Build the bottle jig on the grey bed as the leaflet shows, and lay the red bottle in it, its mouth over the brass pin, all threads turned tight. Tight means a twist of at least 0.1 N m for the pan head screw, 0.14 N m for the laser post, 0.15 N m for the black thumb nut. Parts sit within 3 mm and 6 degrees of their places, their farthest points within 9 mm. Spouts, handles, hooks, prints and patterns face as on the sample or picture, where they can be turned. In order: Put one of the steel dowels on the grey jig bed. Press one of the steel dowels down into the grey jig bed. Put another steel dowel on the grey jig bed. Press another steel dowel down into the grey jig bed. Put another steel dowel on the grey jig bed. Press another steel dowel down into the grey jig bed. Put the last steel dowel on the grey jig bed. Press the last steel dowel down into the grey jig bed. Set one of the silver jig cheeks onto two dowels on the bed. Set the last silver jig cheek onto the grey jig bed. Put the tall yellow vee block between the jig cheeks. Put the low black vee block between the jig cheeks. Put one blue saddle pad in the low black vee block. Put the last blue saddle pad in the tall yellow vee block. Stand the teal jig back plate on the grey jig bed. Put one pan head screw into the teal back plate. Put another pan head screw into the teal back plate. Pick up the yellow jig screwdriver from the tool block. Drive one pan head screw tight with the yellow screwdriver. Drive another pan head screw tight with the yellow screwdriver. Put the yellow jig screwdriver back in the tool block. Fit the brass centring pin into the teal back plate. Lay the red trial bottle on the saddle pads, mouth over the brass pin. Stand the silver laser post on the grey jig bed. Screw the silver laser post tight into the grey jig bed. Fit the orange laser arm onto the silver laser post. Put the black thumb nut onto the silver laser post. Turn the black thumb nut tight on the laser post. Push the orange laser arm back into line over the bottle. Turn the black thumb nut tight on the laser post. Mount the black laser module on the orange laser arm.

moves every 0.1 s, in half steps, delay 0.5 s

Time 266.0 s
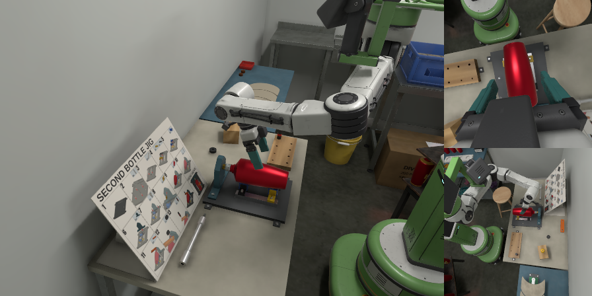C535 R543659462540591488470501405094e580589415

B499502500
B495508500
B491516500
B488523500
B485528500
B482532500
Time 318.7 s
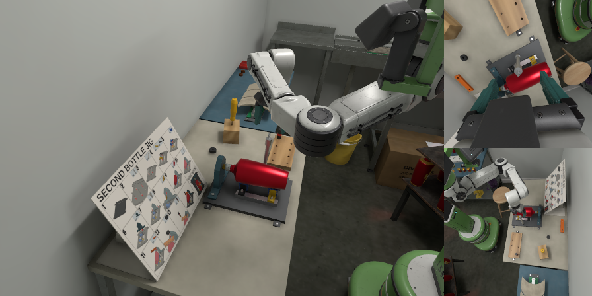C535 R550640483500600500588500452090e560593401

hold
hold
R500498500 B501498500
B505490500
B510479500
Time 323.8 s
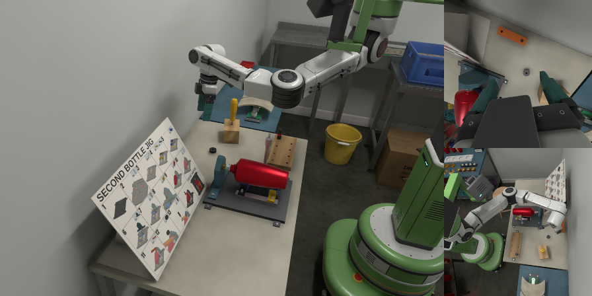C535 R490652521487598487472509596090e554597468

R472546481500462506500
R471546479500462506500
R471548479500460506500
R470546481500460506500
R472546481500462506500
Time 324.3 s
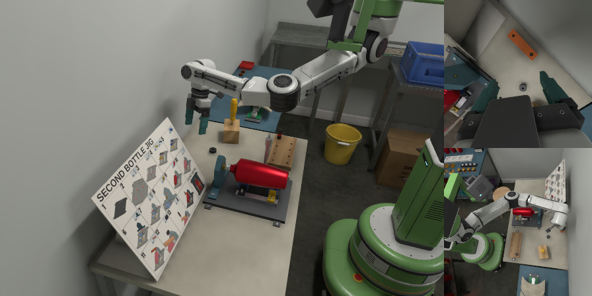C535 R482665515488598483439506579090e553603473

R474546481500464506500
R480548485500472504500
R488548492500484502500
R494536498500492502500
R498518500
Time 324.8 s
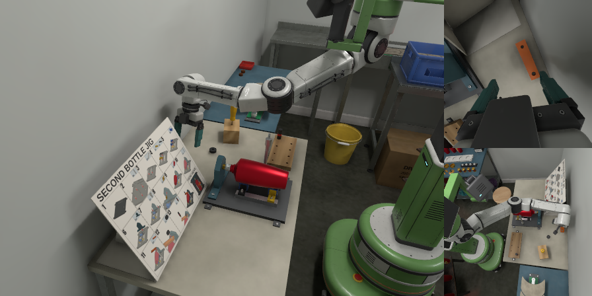C535 R474678510490597479415503552090e551608481

R500508500
R500506500
hold
hold
hold
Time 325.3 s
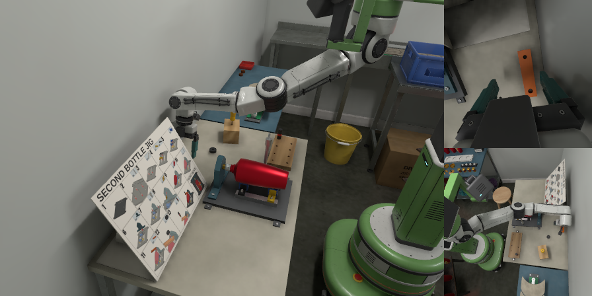C535 R470690507493597477405501532090e549612490

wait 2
R502512498e498498502
R502526498
R502530498
R502526498
R502516498
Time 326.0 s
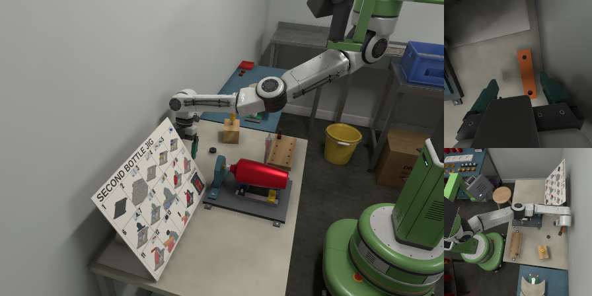C535 R470691507492597477405500532090e549612491

hold
hold
R500498500500500500460
R500498500500500500460
R500498500500500500460
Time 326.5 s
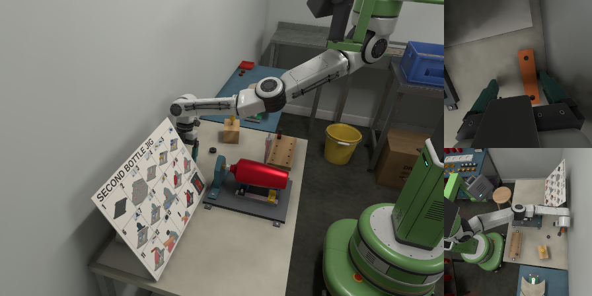C535 R470697506492597477405500532090e549614493

hold
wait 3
R500500500500500500460
R500500500500500500460
R502500500500500500460
R502500500500500500460
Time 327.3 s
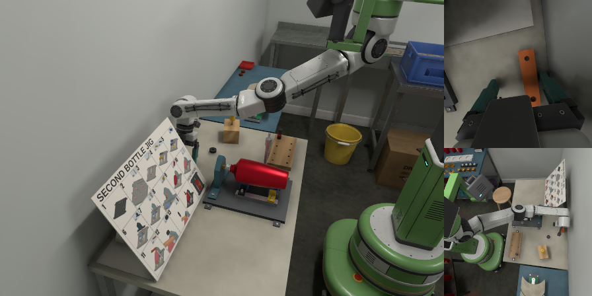C535 R470698506492597477405500532088e549614493

R500500500500500500460
R500498500500500500460
R500498500500500500467
hold
hold
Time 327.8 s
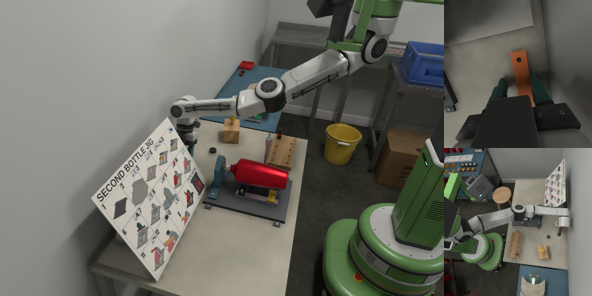C535 R470698506492597477405500532047e549614493

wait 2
R502472500500502500500
R504448500500504500500
R512444492500516500500
R522460489500528500500
R530470485500536500500
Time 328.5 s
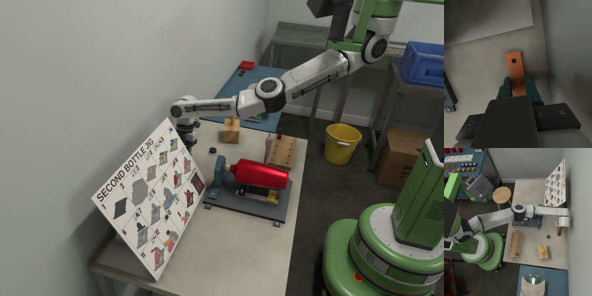C535 R470698506492597477405500532029e549614493

R532474485500538500500e532496437
R532476485500540498500e532492441
R530476483500540498500e531492445
R532476485500540498500e533494447
R532474485500538500500e535494449
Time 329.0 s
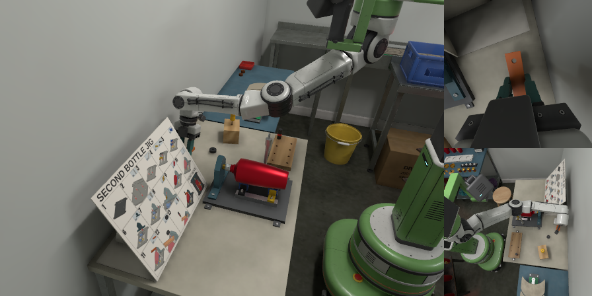C535 R473687505488597478411499546029e552612483

R532474485500538500500e535492453
R530476485500540500500e535490455
R530476485500540500500e535490457
R532476485500540498500e535488459
R532474485500540498500e535486461
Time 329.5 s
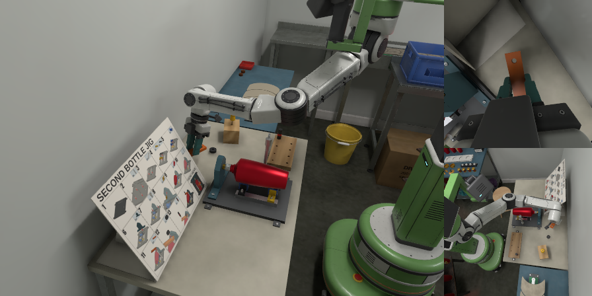C535 R482681501482597484433500575029e561611468

R532476487500538500500e535486463
R532476485500538500500
R534476485500540500500
R534474485502540500500
R532474485500540500500
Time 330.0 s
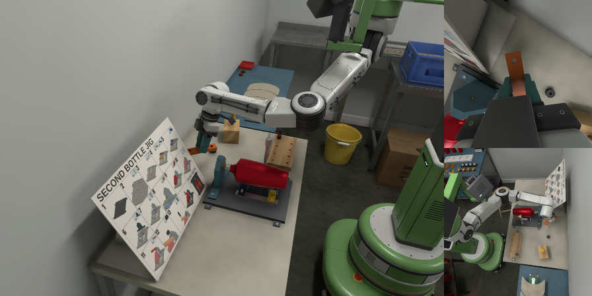C535 R490675497477597491465500594029e570609456

R532476485500538500500
R534476487500538498500
R534476487500540498500e533480475
R534476485500540500500e533476475
R534476485500540500500
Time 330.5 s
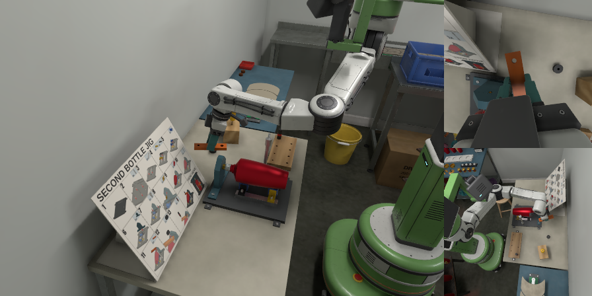C535 R499668493475597500500500600029e580606446

R534476485500540500500
R534474485500540500500
R534474485500540500500
R534476485500540500500
R534476485500538500500
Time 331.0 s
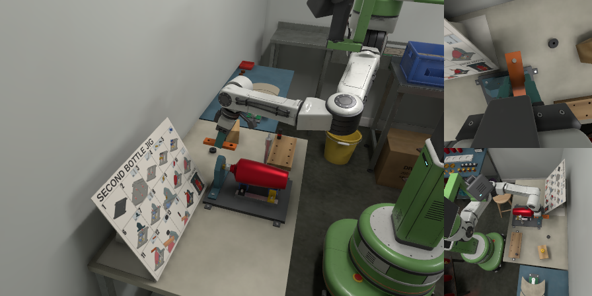C535 R508662489477597509536500593029e589601439

R536476485500538500500
R536476485500540500500
R534476485500540500500e526478487
R534474485500540500500
R536476485500540500500
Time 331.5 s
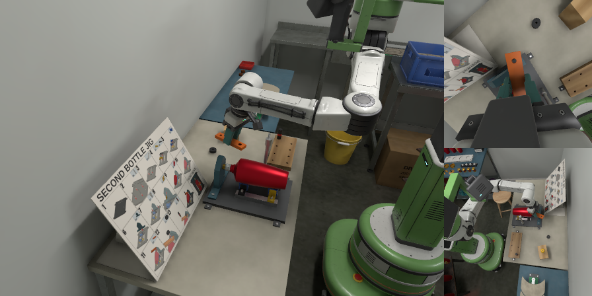C535 R517656485482597516567500574029e598598434

R536476483500540500500
R536476485500540500500
R536476485500540498500
R534476485500540498500
R534474483500540500500
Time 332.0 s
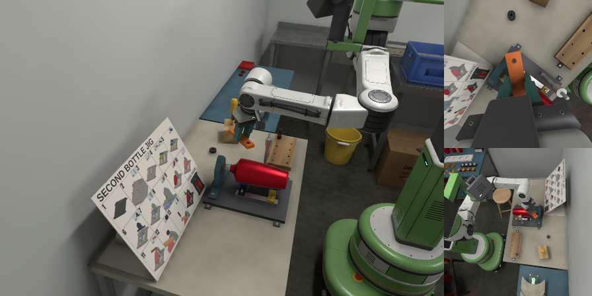C535 R526650481488597522589500546029e606593431

R536474483500540500500e522480493
R536476483500540500500e522478493
R536476483500538500500e520480495
R534478483500536500500e518488496
R526498487500530500500e512494498
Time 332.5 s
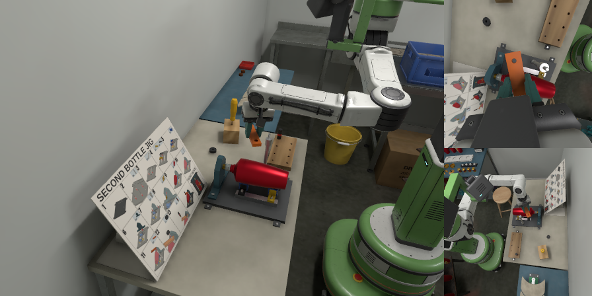C535 R536644477498597524599500510029e612591429

R518518492500520500500e508506500
R508522496500510500500
R502516500
R500508500
R500504500
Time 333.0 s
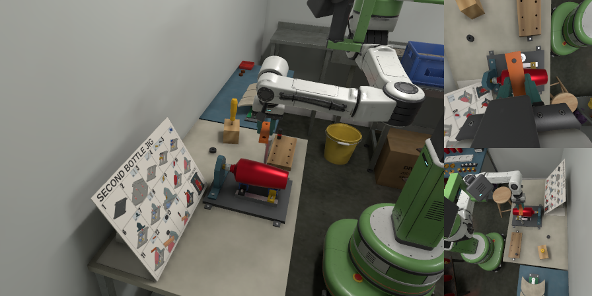C535 R545638472505597524597500476029e618586427

hold
hold
hold
hold
hold
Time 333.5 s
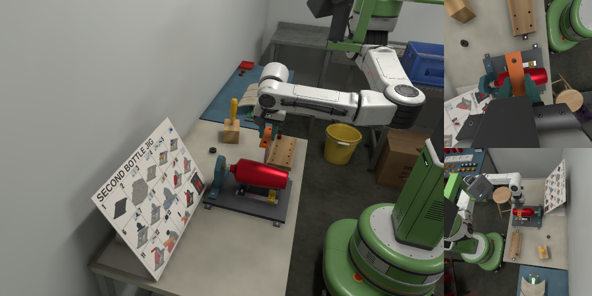C535 R546642472507597523595500469029e619588427

R504504504
R504510506498500500500
R504518504
R502526502
R500530500
R500528500
R500516500
hold
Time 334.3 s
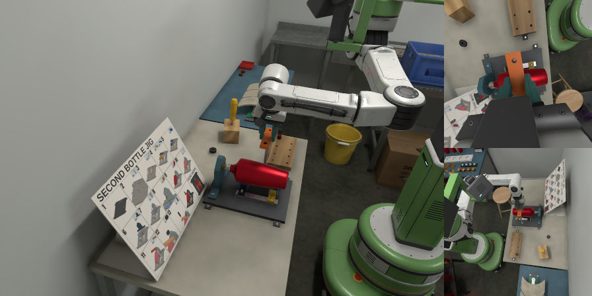C535 R547644472507597523595500469029e619589428

hold
R500502500500500500515
hold
hold
hold
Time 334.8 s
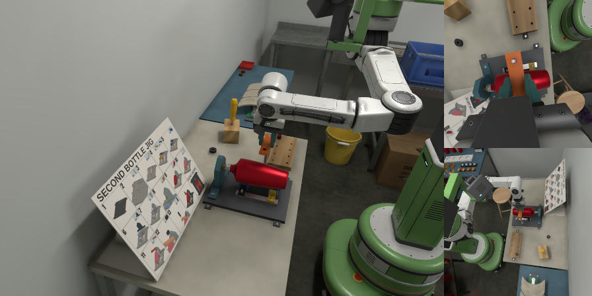C535 R547650472507597523595500470029e619593428

hold
hold
hold
hold
R500482498
R498466494
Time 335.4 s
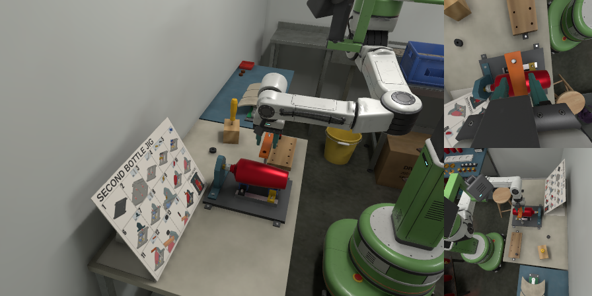C535 R547650472507597523595500470044e619593428

R500458494e498472496
R500462498e498472496
R500476500
R500492500
hold
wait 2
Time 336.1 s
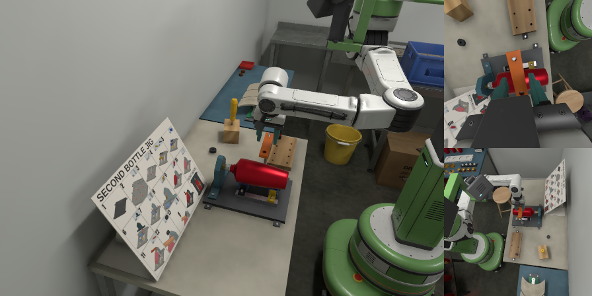C535 R547645471507597523595500470044e619590428

hold
R500502502
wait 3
B498501500
B491505500
B481511500
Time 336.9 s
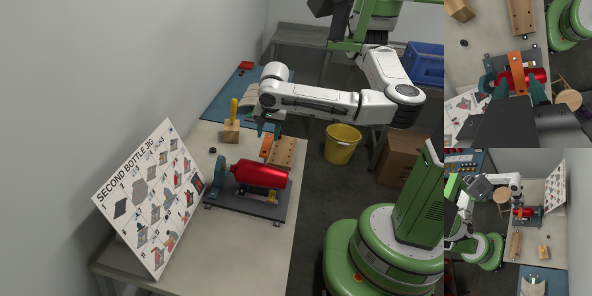C535 R547642472507597523595500470044e619588427

B473517499
B468520499
B466521500
B467521500
B470519499
B477514499
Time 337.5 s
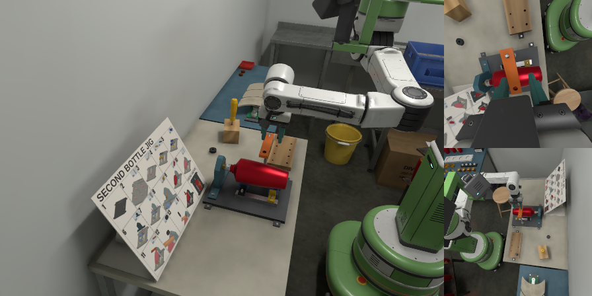C535 R551642467507597523595500469044e622588424

B486508500
hold
hold
R479500525498488500500
R461500549496476498500
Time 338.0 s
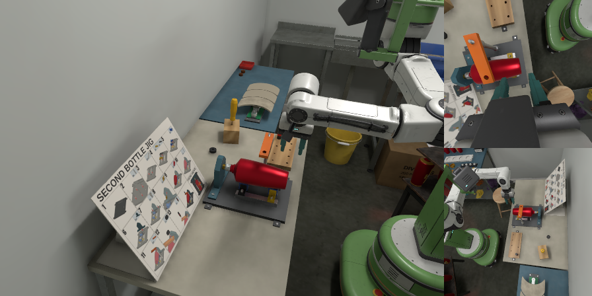C535 R564642451507597523595500469044e635588408

R444500569494468498500
R436498576494464498500e411492520
R432498580496462498500e407490526
R434498580494460496500e403490534
R434498582494460498500e403498542
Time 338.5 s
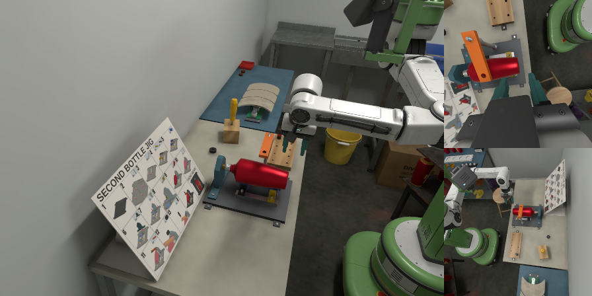C535 R563642453506597523597500475044e636588406

R432500582494462498500e407520550
R434500580494460498500e411524556
R434502580494460498500e414510558
R438510578494460498500e418498560
R440522572494460498500e426502562
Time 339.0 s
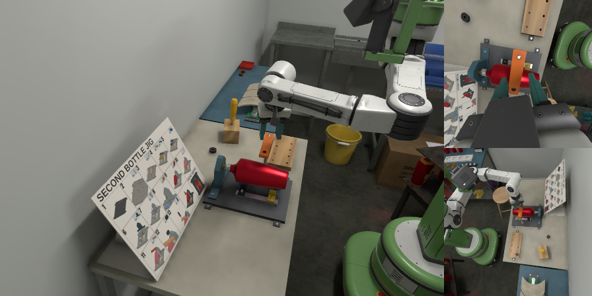C535 R546642473502598519600496508044e614586411

R446540567494462498500e436512562
R448556561494462498500e444518563
R452568559494460498500
R455574557494460498500
R455576555496462498500
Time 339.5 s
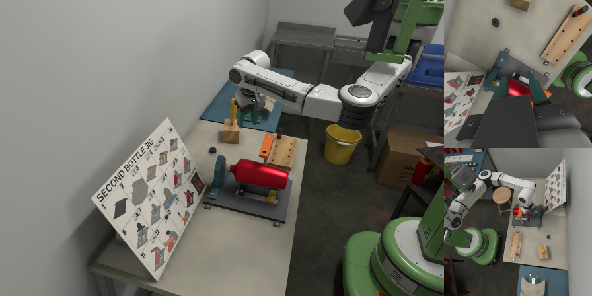C535 R529643494499599514590495543044e590589426

R455576553494462498500
R455576553494460498500
R457576555494460498500e466528587
R457576553494462498500e470526593
R459574551494466500500e478530595
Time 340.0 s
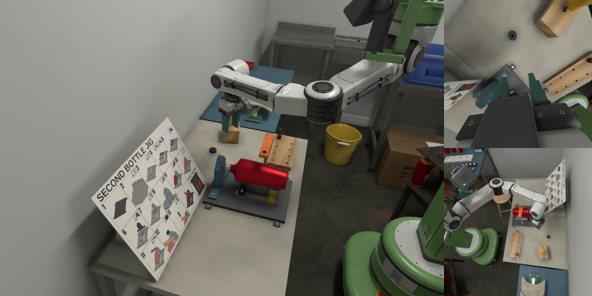C535 R516660510498600508569496572044e574595444

R471566535496476500500e488526576
R484554518498486500500
R492534506
R498520504500498502500
R500508500
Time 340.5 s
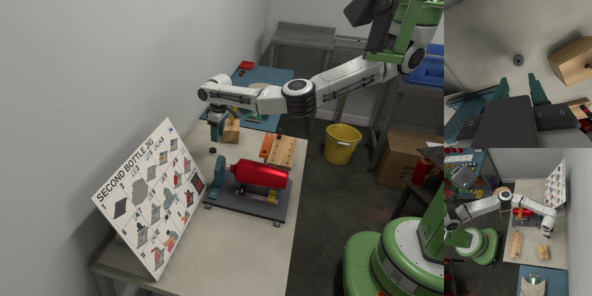C535 R504680524500600502540498592044e565603467

R500504498
R500502498
hold
hold
hold
